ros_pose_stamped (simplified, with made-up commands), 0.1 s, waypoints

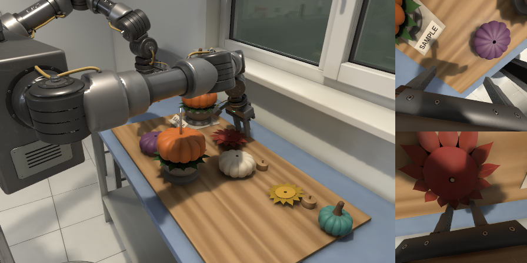R 737 -221 45, 28 -7 -96, 23 97 0, 40. L 505 56 144, 0 -1 -100, -98 -22 0, 110. Base. Camera -135 -777 583, 65 59 -47, 68 -74 2
right_pose: {position: {x: 0.7370, y: -0.2207, z: 0.0446}, orientation: {x: 0.114, y: 0.983, z: -0.016, w: 0.146}}
right_gripper: {position: 0.0398}
left_pose: {position: {x: 0.5055, y: 0.0563, z: 0.1439}, orientation: {x: 0.780, y: -0.626, z: 0.001, w: 0.003}}
left_gripper: {position: 0.1098}
base: {forward: 0.0000, left: 0.0000, turn_left: 0.000}

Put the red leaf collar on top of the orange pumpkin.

right_pose: {position: {x: 0.7372, y: -0.2207, z: 0.0473}, orientation: {x: 0.117, y: 0.982, z: -0.017, w: 0.146}}
right_gripper: {position: 0.0372}
left_pose: {position: {x: 0.5059, y: 0.0562, z: 0.1442}, orientation: {x: 0.780, y: -0.626, z: 0.003, w: 0.004}}
